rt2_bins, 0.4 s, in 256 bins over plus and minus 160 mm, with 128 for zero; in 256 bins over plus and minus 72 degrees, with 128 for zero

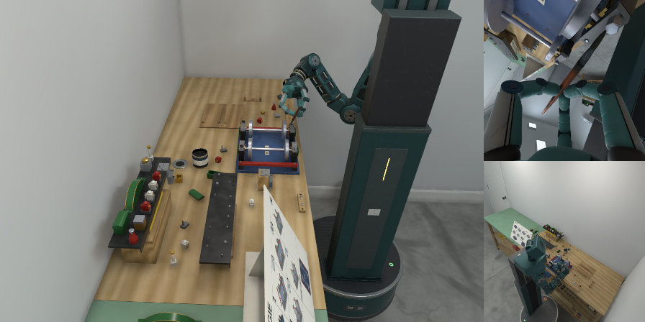R -31 322 158, -81 -8 -58, 10 -99 -2, 5, tips 0 -17 136, 7 4 137, -6 4 137. Base. Camera -1317 496 854, 81 2 -58, 3 -100 1

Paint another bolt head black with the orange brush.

0 128 125 128 128 128 128 255 128 128 128 128 128 128 128 128 129 128 128 128
